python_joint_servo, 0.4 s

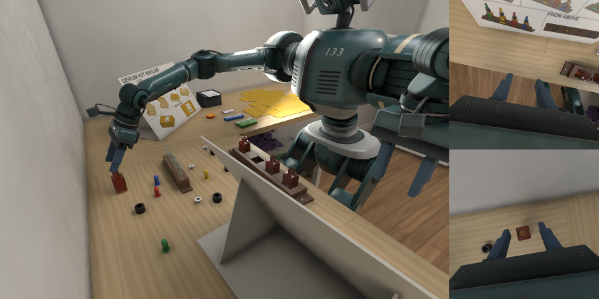R joints 90 16 -101 44 -97 55 -151, 732 -168 99, 51 3 -86, 7 -100 1, 58. L joints 93 92 -74 132 102 -104 42, 292 362 194, 1 0 -100, 0 -100 0, 47. Torso joints 362. Base. Camera 708 501 454, -41 -77 -49, -87 49 -4
right.servo_j([1.576, 0.278, -1.769, 0.773, -1.687, 0.956, -2.630])
right.gripper.move(0.058)
left.servo_j([1.620, 1.597, -1.287, 2.296, 1.788, -1.814, 0.730])
left.gripper.move(0.047)
torso.move(0.362)
base.move(0.000, 0.000, 0.000)

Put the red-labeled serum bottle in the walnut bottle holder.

right.servo_j([1.551, 0.257, -1.774, 0.748, -1.695, 0.934, -2.626])
